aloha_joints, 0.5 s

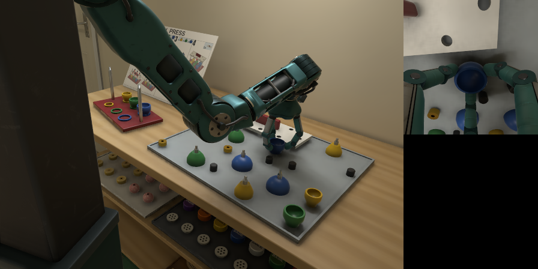R joints 41 32 81 37 -96 119, 490 -273 40, 0 0 -100, -87 -49 0, 43, tips 0 -30 152, 26 15 152, -26 15 152. Torso joints 701. Base. Camera -317 -308 468, 84 28 -47, 33 -94 3
[0.722, 0.555, 1.406, 0.654, -1.671, 2.069, 0.29, 0.000, -0.030, 0.152, 0.026, 0.015, 0.152, -0.026, 0.015, 0.152, 0.701, 0.000, 0.000, 0.000]

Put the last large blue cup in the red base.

[0.662, 0.569, 1.585, 0.658, -1.799, 2.218, 0.19, 0.000, -0.018, 0.148, 0.009, 0.006, 0.145, -0.009, 0.006, 0.145, 0.701, 0.000, 0.000, 0.000]
